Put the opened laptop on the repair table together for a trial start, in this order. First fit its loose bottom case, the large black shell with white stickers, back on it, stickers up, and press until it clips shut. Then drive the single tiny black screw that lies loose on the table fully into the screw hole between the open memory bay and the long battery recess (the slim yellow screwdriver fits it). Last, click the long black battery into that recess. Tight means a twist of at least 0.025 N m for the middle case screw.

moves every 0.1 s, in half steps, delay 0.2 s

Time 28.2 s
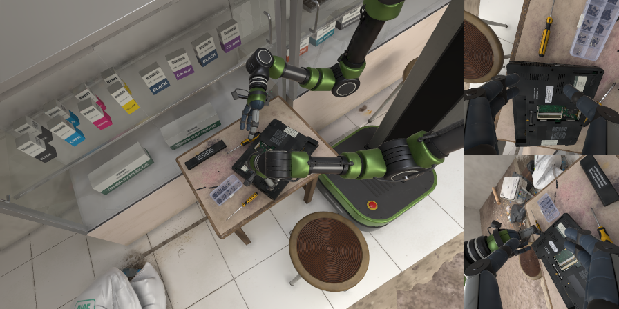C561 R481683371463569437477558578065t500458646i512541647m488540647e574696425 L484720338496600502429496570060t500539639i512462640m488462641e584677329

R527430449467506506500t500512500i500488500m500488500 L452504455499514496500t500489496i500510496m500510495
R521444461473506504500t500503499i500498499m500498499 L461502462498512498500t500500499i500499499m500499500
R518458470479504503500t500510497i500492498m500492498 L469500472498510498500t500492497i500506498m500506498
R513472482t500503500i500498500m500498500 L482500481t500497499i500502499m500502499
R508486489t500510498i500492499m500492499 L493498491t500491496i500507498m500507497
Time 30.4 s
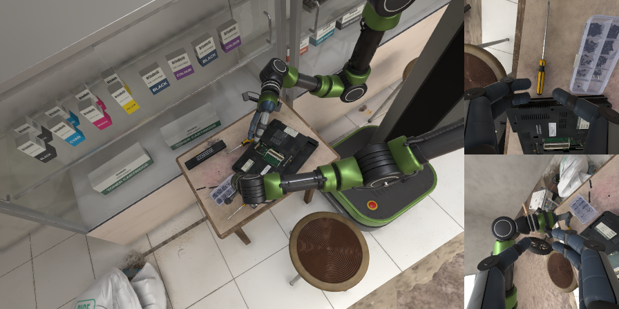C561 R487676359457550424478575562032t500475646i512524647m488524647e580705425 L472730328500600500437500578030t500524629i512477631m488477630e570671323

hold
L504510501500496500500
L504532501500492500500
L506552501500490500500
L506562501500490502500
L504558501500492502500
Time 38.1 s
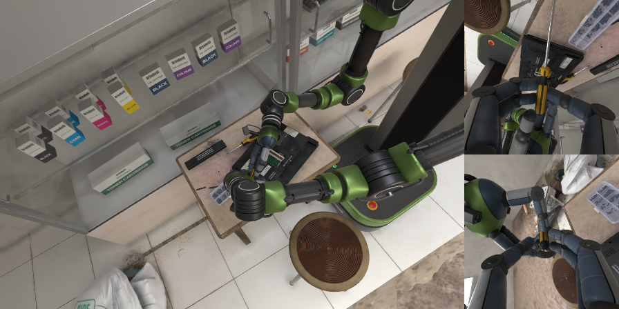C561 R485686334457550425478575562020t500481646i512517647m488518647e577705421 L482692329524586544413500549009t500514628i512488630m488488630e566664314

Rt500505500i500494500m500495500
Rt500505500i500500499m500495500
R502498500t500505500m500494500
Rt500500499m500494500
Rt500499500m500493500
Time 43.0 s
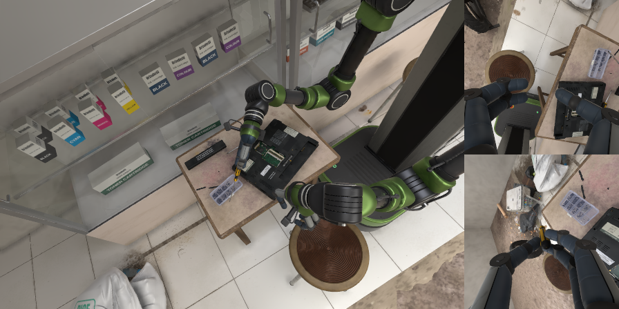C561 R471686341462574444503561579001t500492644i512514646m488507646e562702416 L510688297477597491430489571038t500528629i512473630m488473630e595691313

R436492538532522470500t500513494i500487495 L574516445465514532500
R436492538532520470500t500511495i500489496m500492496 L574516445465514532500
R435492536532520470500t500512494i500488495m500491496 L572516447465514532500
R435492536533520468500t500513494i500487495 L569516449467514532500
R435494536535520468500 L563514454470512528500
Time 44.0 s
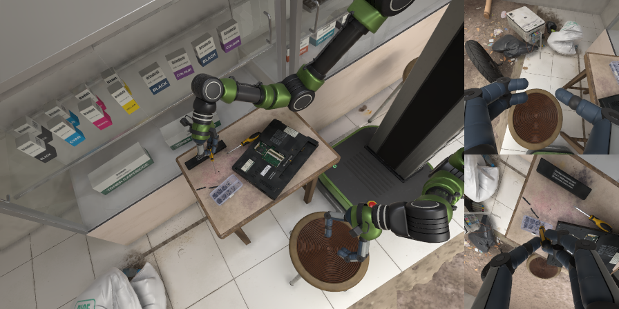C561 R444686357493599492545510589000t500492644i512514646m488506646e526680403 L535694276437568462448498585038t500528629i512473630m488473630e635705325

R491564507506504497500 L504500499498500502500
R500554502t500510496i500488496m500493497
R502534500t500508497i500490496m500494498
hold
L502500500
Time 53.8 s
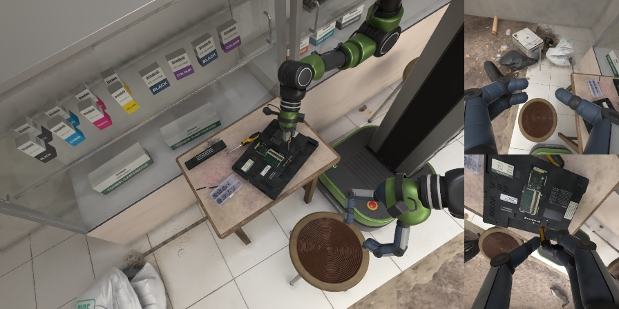C561 R515694370501600506533494594001t500492645i512513646m488506646e592654429 L537641274434564461449500586038t500528629i512473630m488473630e637654327

Re506446503 L502446502e500446500
Re504446503 L502446500e500446500
Re504446503 L502446500e498446500
Re502446500 L502446500e500446500
Re500446500 L502444502e498446500
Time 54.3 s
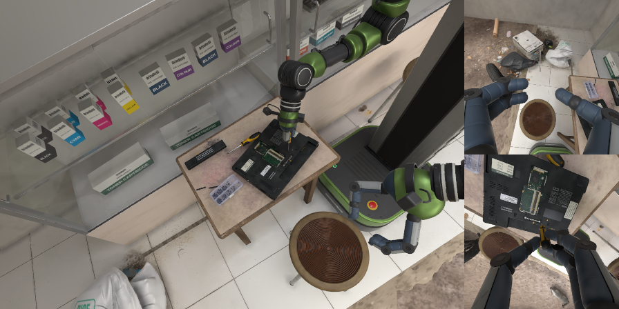C561 R515694370501600506533494594001t500492645i512513646m488506646e593641430 L537629274434564461449500586038t500528629i512473630m488473630e637641327

Re500446500 L502444502e500446500
Re498446498 L502444502e498446500
Re496446497 L502446500e500446500
Re496446497 L502448500e500446500
Re494446497 L502448500e500446500
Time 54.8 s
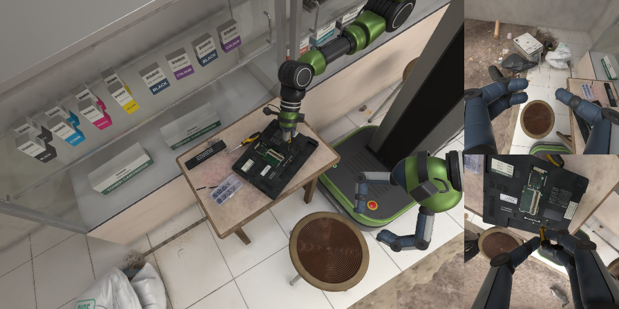C561 R515694370501600506533494594001t500492645i512513646m488506646e593629430 L537618274434564461449500586038t500528629i512473630m488473630e637630327

Re493446495 L502448502e502446500
Re493446495 L502450502e502446502
Re491446495 L502452502e504446503
Re491448493 L502456502e504448503
Re491454495 L502458502e502452502
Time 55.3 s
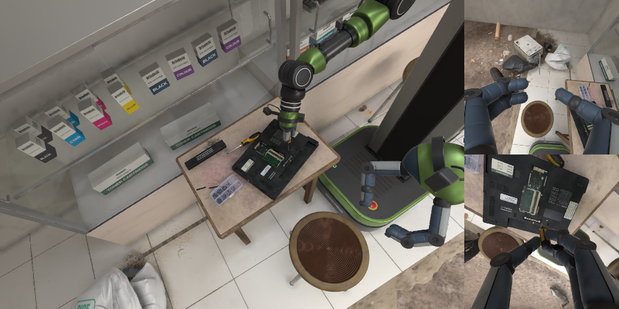C561 R515694370501600506533494594001t500492645i512513646m488506646e591618429 L537607274434564461449499586038t500528629i512473630m488473630e638619327

Re491458495 L502460500e500458500
Re491464495 L502462500e498464500
Re493468495 L502464500e498466498
R502496500e493470495 L502468502e498470498
Re493474495 L502470502e498474500
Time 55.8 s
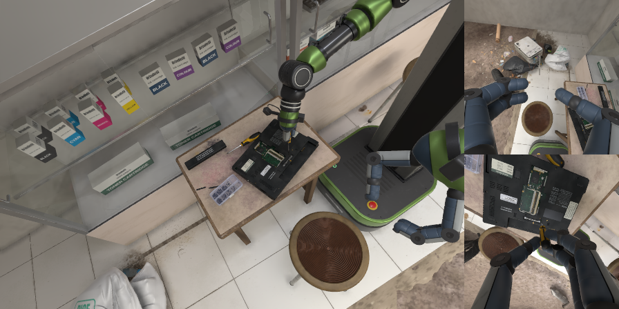C561 R515694370501600506533494594001t500492645i512513646m488506646e589610428 L537599274434565461449499586038t500528629i512473630m488473630e638610327

Re493476495 L502474502e498476500
L502478502e498480500
R502498502 L502482500e498482500
L502486500e498486500
L502488500e498490498
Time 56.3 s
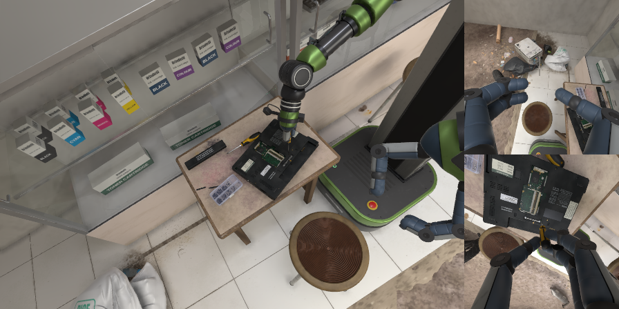C561 R515694370501600506533494594001t500492645i512513646m488506646e588605427 L537594274434564461449500586038t500528629i512473630m488473630e638605327

hold
hold
hold
hold
R504498503498476500500
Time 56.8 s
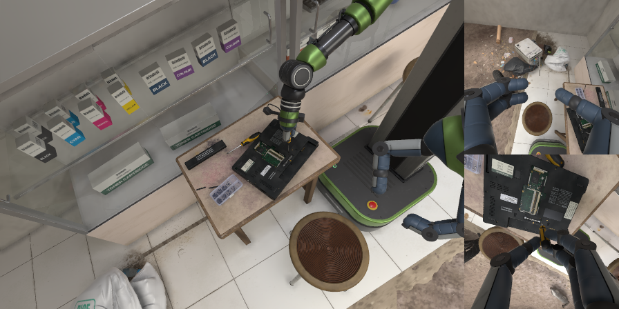C561 R515694370501600506533494594001t500492645i512513646m488506646e588604427 L537593274434564461449499586038t500528629i512473630m488473630e638604327

R506498503498448500500m500496498
R506498503498414500500
R506500501498388500500
R504498501498372500500t500510496i500489496m500495498 L502498502
R504498501498364498500t500511495i500488495m500494498
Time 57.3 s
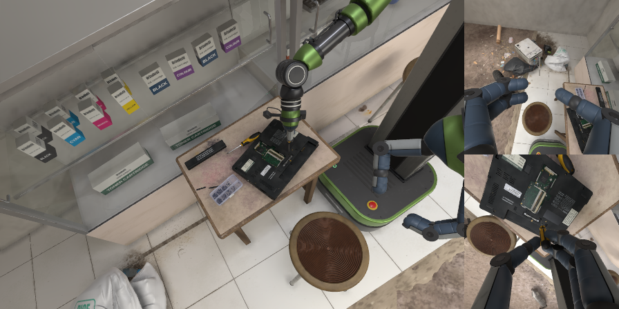C561 R516694371499600506503494600001t500492645i512513646m488507646e586604426 L537593274434564461449499586038t500528629i512473630m488473630e638604327

R504498501498362498500t500513494i500487495m500493497
R504498503498360498500t500513493i500486494m500492496
R506498503500362498500
R503498504500362498500i500485494
R503498504502362498500
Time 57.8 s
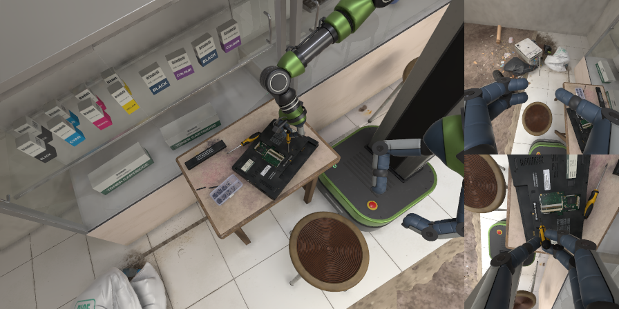C561 R516694371495600502420495559000t500493644i512513646m488506646e575603420 L537593274434564461449500586038t500528629i512473630m488473630e638604327

R501498504502362498500
R501496506502362498500
R499496506502362498500
R499496504502362498500
R499498504502360498500
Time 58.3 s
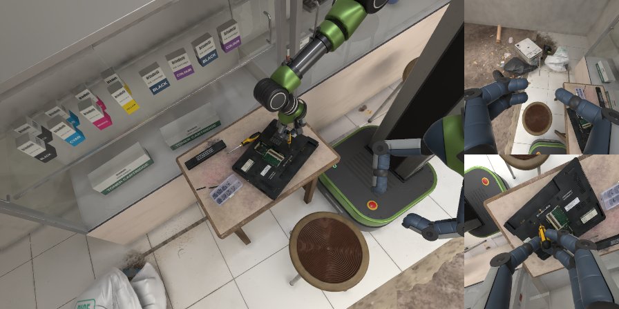C561 R516694371495600497406495466000t500493644i512513646m488506646e567601413 L537593274434564461449500586038t500528629i512473630m488473630e638604327

R497498504500362500500
R497498504500362500500
R497498504500362500500
R498498502502360500500
R498498500502360502500
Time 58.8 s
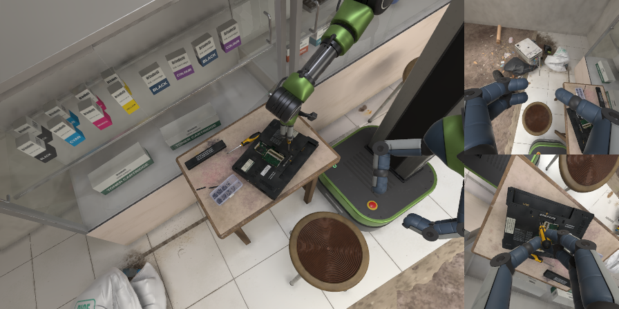C561 R515694372501600494486495401000t500493644i512513646m488506646e570602411 L537593274434564461449499586038t500528629i512473630m488473630e638604328

R498498500502362502500
R500498500500362502500
R498498498500362502500
R500498498500362502500
R501498496498362502500
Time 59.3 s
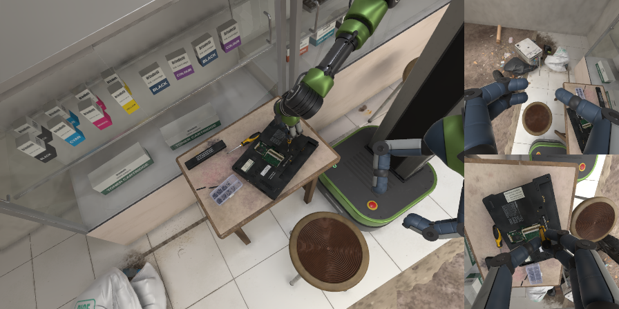C561 R515694371505600497568495427000t500493644i512513646m488506646e578603417 L537593274434564461449499586038t500528629i512473630m488473630e638604327

R501498496498366502500
R501498496498370502500
R501498496498386502500
R500498498498404502500
R498498498496436503500
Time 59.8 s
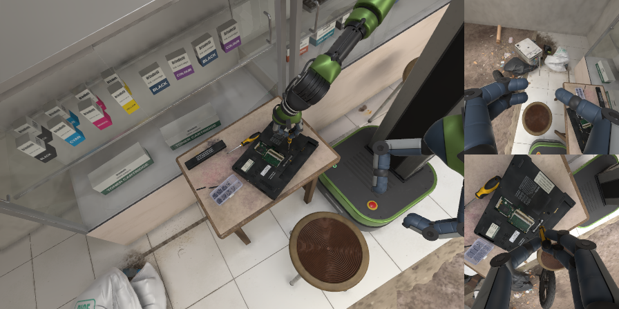C561 R515694371506600503599494513000t500493644i512513646m488506646e586604426 L537593274434564461449499586038t500528629i512473630m488473630e638604327

R500498500498464502500
R500498500498486502500t500511495m500493497
Rt500508497i500488495m500496499
hold
hold
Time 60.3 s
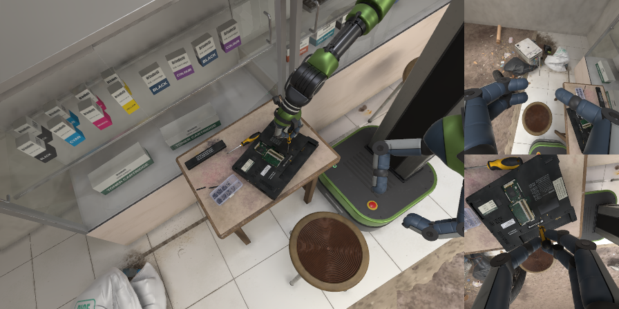C561 R515694370503600503588495548001t500492644i512513646m488507646e589604428 L537593274434564461449499586038t500528629i512473630m488473630e638604327

hold
R505502505
R509504507
R509504507
hold
hold
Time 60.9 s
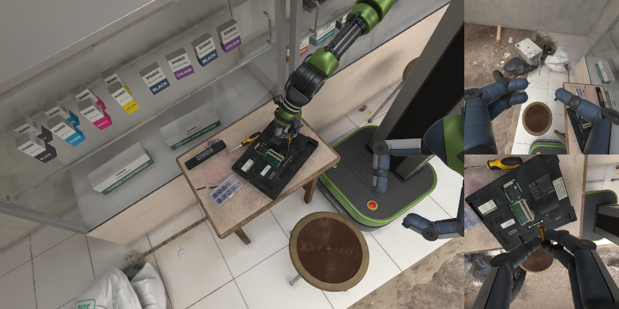C561 R515695371503600503588495548001t500492645i512513646m488507646e590604429 L537593274434564461449499586038t500528629i512473630m488473630e638604327

hold
hold
R500500498
R499502496
hold
hold
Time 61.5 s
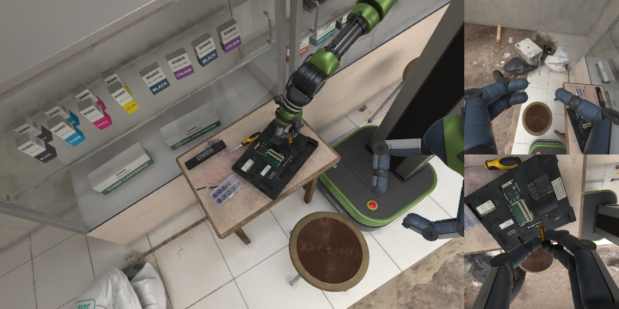C561 R516695371504600503588495548001t500492645i512513646m488507646e590604429 L537593274434564461449499586038t500528629i512473630m488473630e638604327

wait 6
R500500500
R500504500
hold
R502506502
R502506502
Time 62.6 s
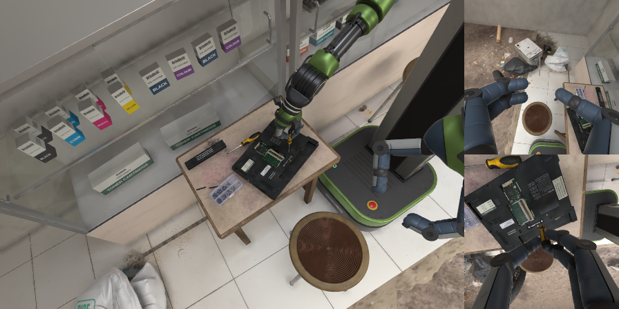C561 R515696370503600503588495548001t500492645i512513646m488507646e589604428 L537593274434564461449499586038t500528629i512473630m488473630e638604327

R502506502
R502506500
R502506500
hold
R502504502
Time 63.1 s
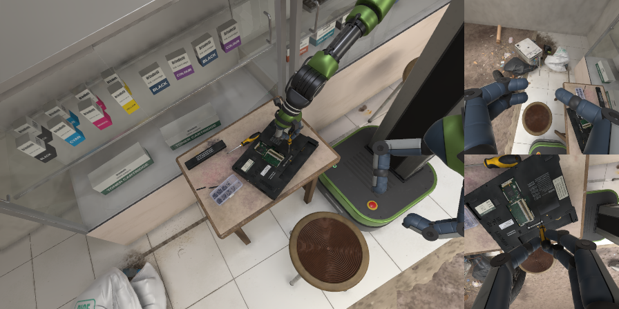C561 R515697370503600503588495548001t500492645i512513646m488507646e589604428 L537593274434564461449499586038t500528629i512473630m488473630e638604327

hold
hold
Rt500509496m500495498
Rt500511495i500487494m500493497
Rt500512494i500485493m500492496
Rt500513494
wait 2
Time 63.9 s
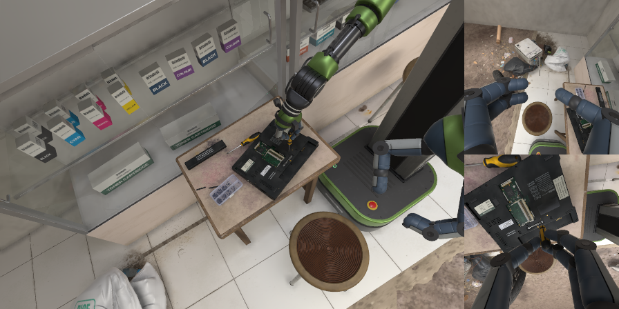C561 R515698370503600503588496548000t500492644i512513646m488506646e588604428 L537593274434564461449499586038t500528629i512473630m488473630e638604327

R500500502500524498500
R498500502501552496500
R496500503500584498500
R497500504500606500500
R497500506500622502500
R497498504502634502500
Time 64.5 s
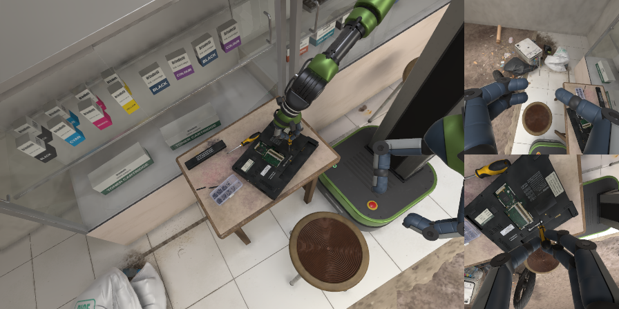C561 R515698371507600502598493519000t500492644i512513646m488506646e586604426 L537592274434564461449499586038t500528629i512473630m488473630e638604327

R497496504502642502500
R499498504502648502500
R501498504502648502500
R503498504502648500500
R505496505502648498500
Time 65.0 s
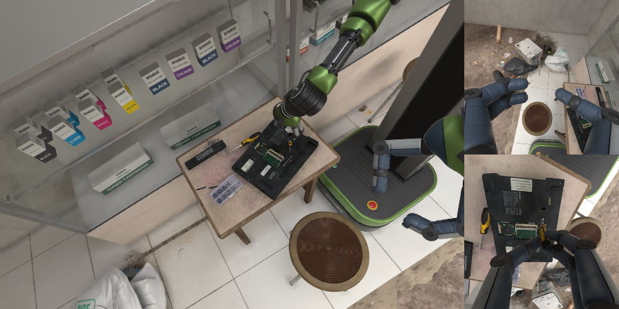C561 R515698371505600496578493438000t500492644i512513646m488506646e580604419 L537592274434564461449500586038t500528629i512473630m488473630e638604327

R506496503502650498500
R506496501502650498500
R508498501500648498500
R508498501500648498500
R508498499500648498500
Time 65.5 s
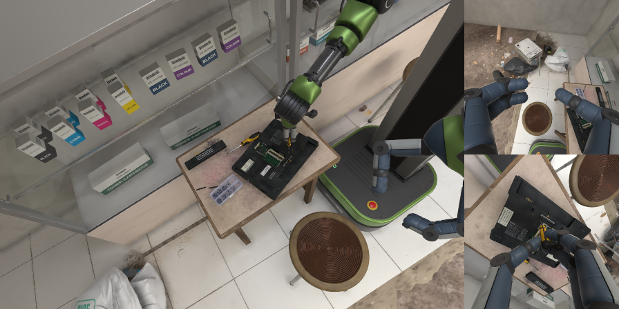C561 R516698372498600494475494404000t500492644i512513646m488506646e568601410 L537593274434564461449499586038t500528629i512473630m488473630e638604327

R504496497500648498500
R504496497498648498500
R503498496498648498500
R504498499498648498500
R503498496498648498500
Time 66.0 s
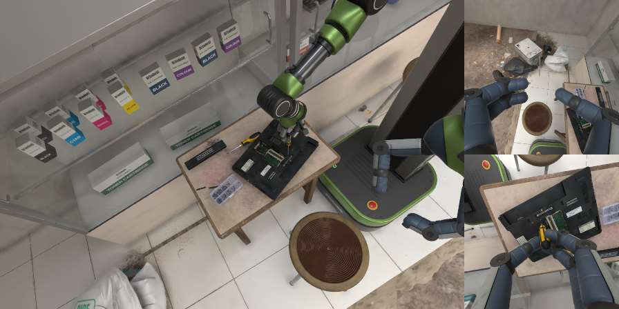C561 R516698371494600498407493464000t500492644i512513646m488506646e566601411 L537592274434564461449499586038t500528629i512473630m488473630e638604327

R503498496498648498500
R501498496498648500500
R498498498500648500500
R498498498500648500500
R498498500500648502500
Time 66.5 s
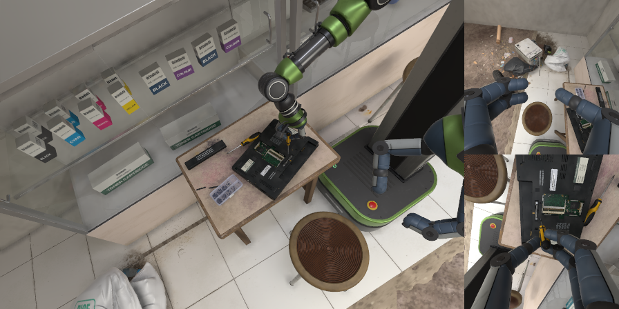C561 R516698370495600504423494563000t500492644i512513646m488506646e573603418 L537592274434564461449499586038t500528629i512473630m488473630e638604327

R498498500498644502500
R496498499499636504500
R496498499497624504500
R496498499499608504500
R496498499497588504500
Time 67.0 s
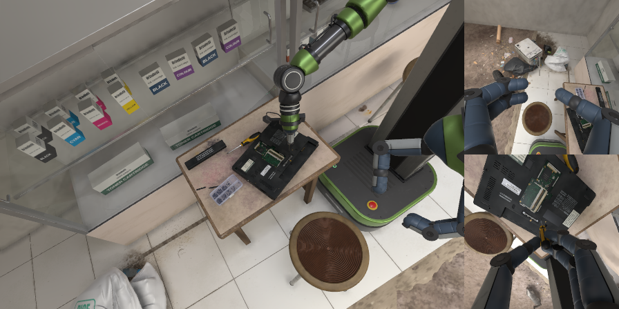C561 R516698370502600507514493599000t500492644i512513646m488506646e584604425 L537592274434564461449499586038t500528629i512473630m488473630e638604327

R498498498497556504500
Ri500486494m500493497
Rt500508497i500489496m500497499
hold
Rm500496499
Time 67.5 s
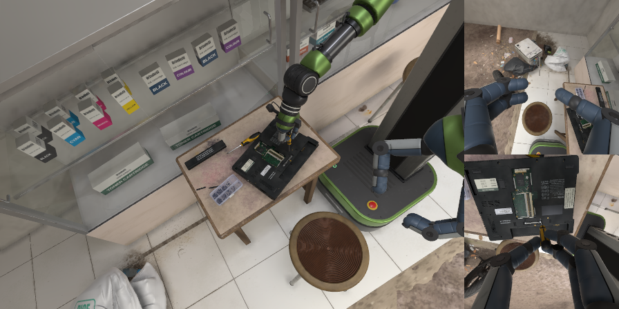C561 R515698370504600504565494576000t500492644i512513646m488506646e588604427 L537593274434564461449499586038t500528629i512473630m488473630e638604327

Rt500509496
hold
hold
R502494502
R502488502
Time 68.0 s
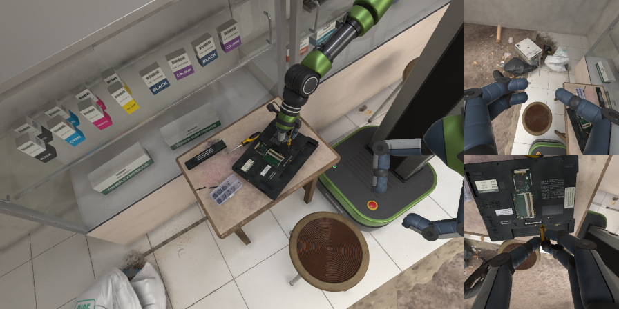C561 R515698370503600504566495575001t500492645i512513646m488506646e588604427 L537592274434564461449499586038t500528629i512473630m488473630e638604327

R502486502502494500500
R502490500502486500500
R502494500500466500500
R504496501500446500500
R504498501500418500500
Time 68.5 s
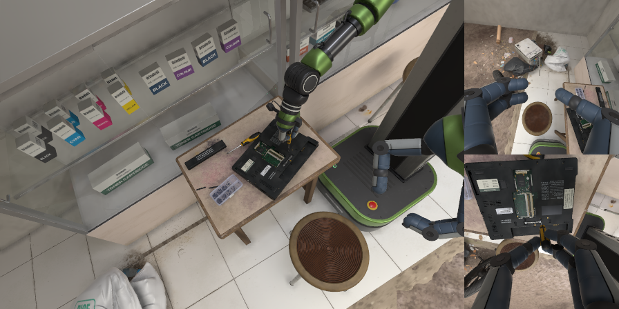C561 R515696370503600505562494578001t500492645i512513646m488506646e588604428 L537592274434564461449499586038t500528629i512473630m488473630e638604327

R504498499500396500500
R504498499498376500500
R504498499498364500500t500511495i500487495m500494497
R506498501498354498500t500512494i500486494
R504496501498350498500t500513493i500485493m500492496
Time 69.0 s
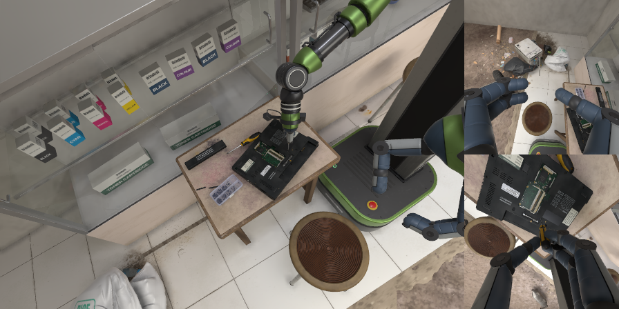C561 R516696370499600507502493600001t500492645i512513646m488506646e585604425 L537592274434564461449499586038t500528629i512473630m488473630e638604327

R504496503498348498500t500513494
R503496504498348498500
R505498507500348498500i500485494
R503498506500348498500
R503498508502348498500
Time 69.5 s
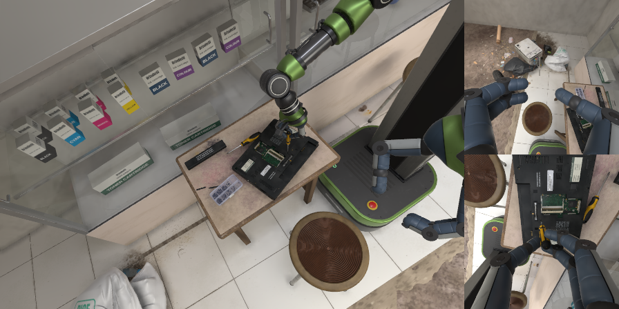C561 R516696370493600501409493541000t500492644i512513646m488506646e572603417 L537593274434564461449500586038t500528629i512473630m488473630e638604327

R501498508502348498500
R499498508504348499500
R499498506502348498500
R497498504502348500500
R497498504502350500500
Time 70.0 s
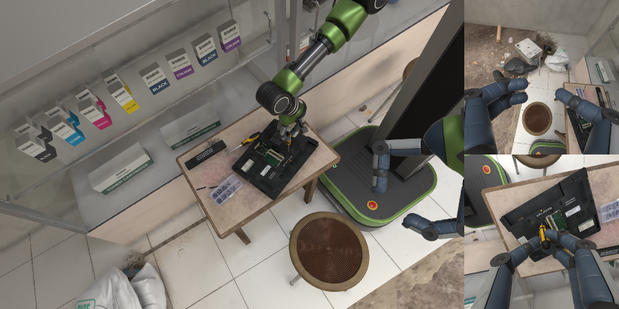C561 R516696371495600495421493439000t500492644i512513646m488506646e567601411 L537593274434564461449500586038t500528629i512473630m488473630e638604327

R497498504502350500500
R497498504502348500500
R498498502502348502500
R496498499502348502500
R496498497500348502500
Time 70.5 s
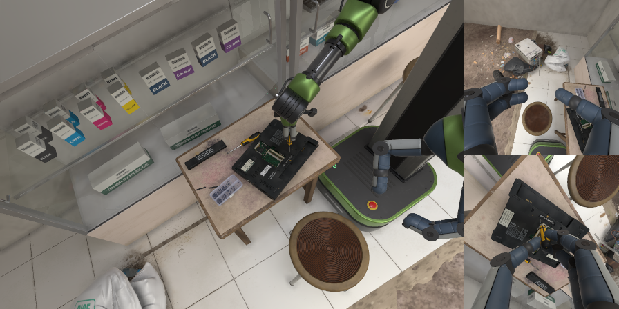C561 R515696372502600494516493401000t500492644i512513646m488506646e573602413 L537593274434564461449499586038t500528629i512473630m488473630e638604327

R498498498500348502500
R500498498500348502500
R501500496498348502500
R501500496498360502500
R501500496498376502500
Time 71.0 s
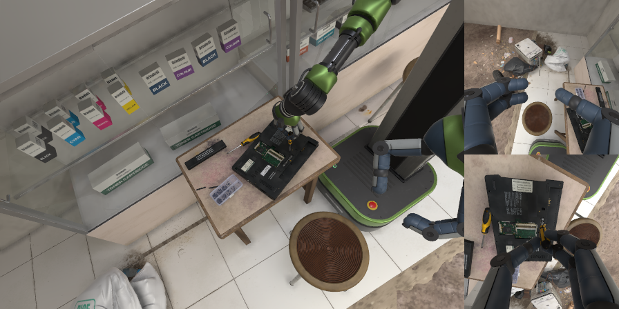C561 R515696371507600499590493457000t500492644i512513646m488506646e581604420 L537593274434564461449499586038t500528629i512473630m488473630e638604327

R498500498496398503500
R498500498496420503500
R500500500496440503500
R500500498498458502500
R502500500500474500500t500508497i500489496m500496499
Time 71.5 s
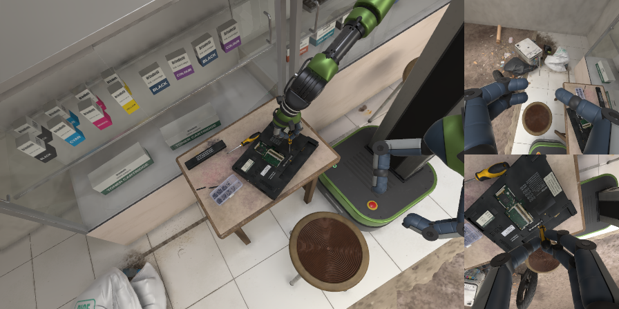C561 R515696370506600503594493534000t500492644i512513646m488506646e587604427 L537593274434564461449499586038t500528629i512473630m488473630e638604327

R502500500500486500500
hold
Rt500509496m500496498
hold
hold
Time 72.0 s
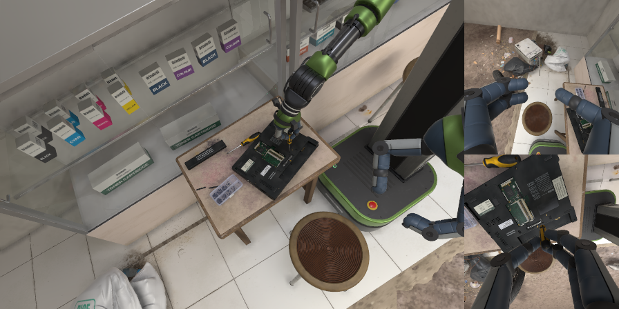C561 R515696370505600504588494548001t500492645i512513646m488506647e588604427 L537593274434564461449499586038t500528629i512473630m488473630e638604327

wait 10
R498500498
R497500496
hold
hold
hold
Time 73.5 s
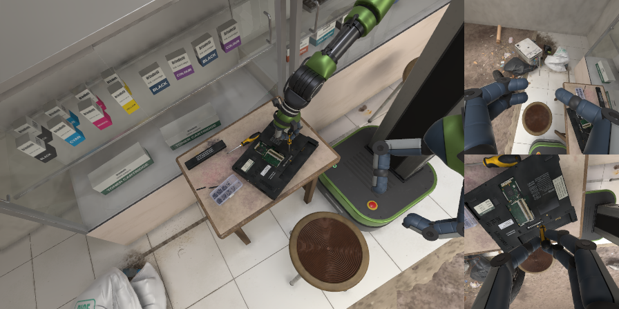C561 R515697370505600504588494548001t500492645i512513646m488506646e587604427 L537592274434564461449499586038t500528629i512473630m488473630e638604327

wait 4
R500500500
R500502500
R500504500
hold
R502504500
hold
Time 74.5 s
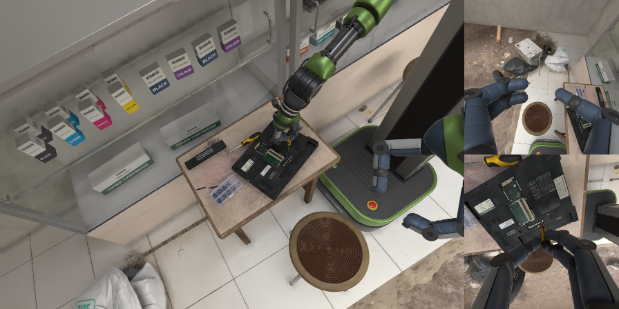C561 R514697369505600504588493548001t500492645i512513646m488506646e587604427 L537593274434564461449499586038t500528629i512473630m488473630e638604327

hold
Rt500510496i500488495m500495498
Rt500511495i500487494m500494497
Rt500513494i500486494m500493497
Ri500485494m500492497
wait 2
R501502506498524502500
R503502508496548501500
R505502511498578502500
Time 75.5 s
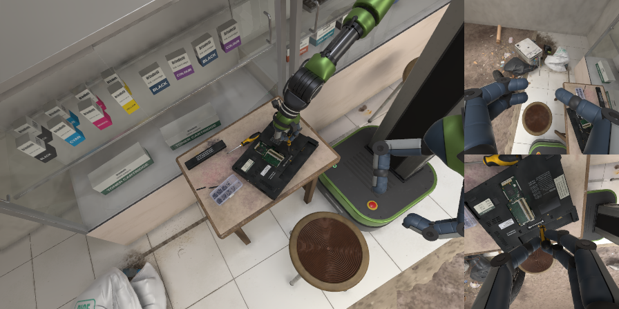C561 R514698369505600504588494548000t500492644i512513646m488506646e587604426 L537593274434564461449499586038t500528629i512473630m488473630e638604327

R503500508500598502500t500512494i500486494m500494497
R501500506500616502500t500513494i500485494m500493497
R499500506502632502500
R501500506502642502500
R501500506504646503500
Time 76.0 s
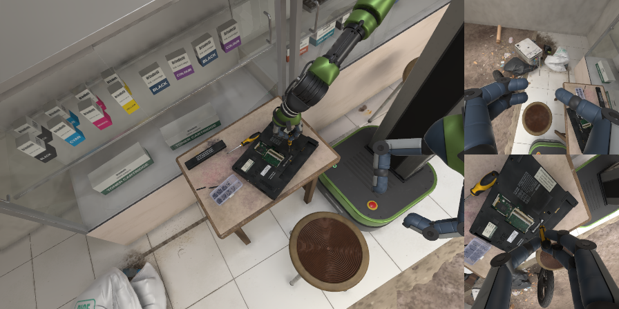C561 R515698371506600499600494498000t500492644i512513646m488506646e585604425 L537592274434564461449500586038t500528629i512473630m488473630e638604327

R503500506504648503500
R505500507504648501500
R505500507502648498500
R507500505502648498500
R508500503502648498500
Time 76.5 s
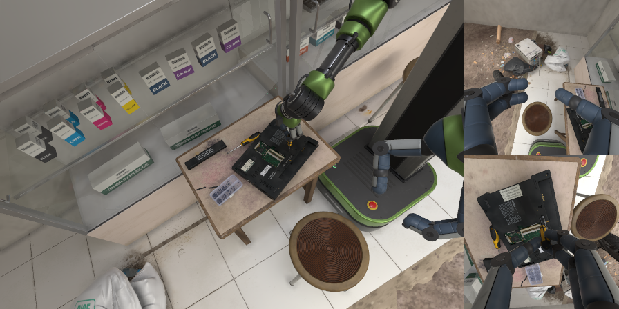C561 R515698371502600495551495414000t500493644i512513646m488506646e577603416 L537593274434564461449499586038t500528629i512473630m488473630e638604327

R508500503503648496500
R508500501503648496500
R508500501503648496500
R508500499501648496500
R506500499500648498500
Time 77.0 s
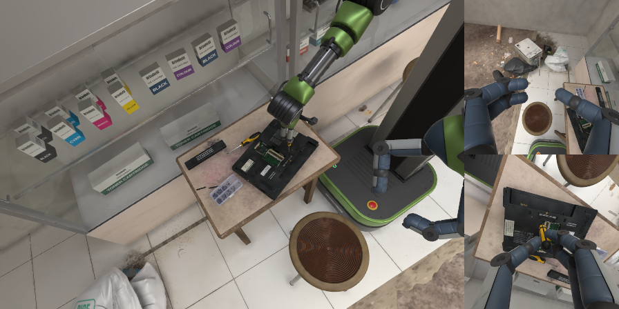C561 R516698372496600496451494413000t500493644i512513646m488506646e567601409 L537593274434564461449499586038t500528629i512473630m488473630e638604327

R506500499498650498500
R504500497498650498500
R504500497498650498500
R503500494498648498500
R501500494498648500500
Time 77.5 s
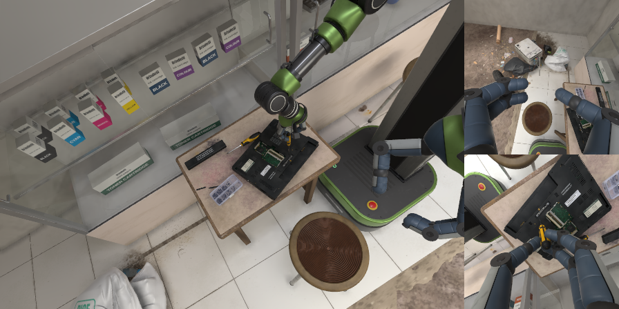C561 R516698371494600501400494499000t500493644i512513646m488506646e566601413 L537593274434564461449499586038t500528629i512473630m488473630e638604327

R501500496498648500500
R501500496498650500500
R498500498498650502500
R498500498498646502500
R498500500497640504500
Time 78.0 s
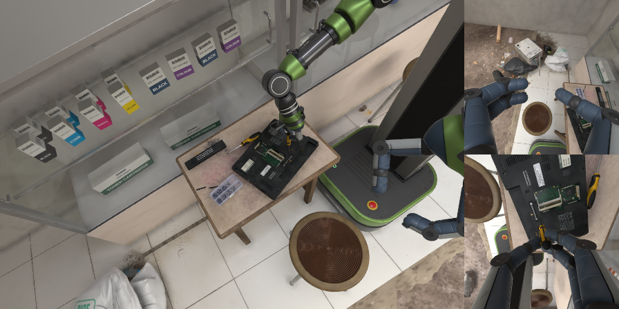C561 R516698370499600506458494591000t500493644i512513646m488506646e579604422 L537592274434564461449499586038t500528629i512473630m488473630e638604327

R496500499497630504500
R496500499497616504500
R496500499497596504500
R498500498497572504500
R498498498497550504500
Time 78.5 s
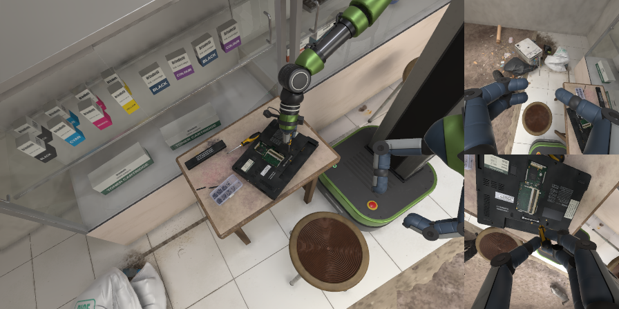C561 R516698370504600505548493588000t500493644i512513646m488506646e587604427 L537592274434564461449499586038t500528629i512473630m488473630e638604327

R500500500497530504500
R500500500t500512495
Rt500508497i500488495m500496498
hold
R502500502
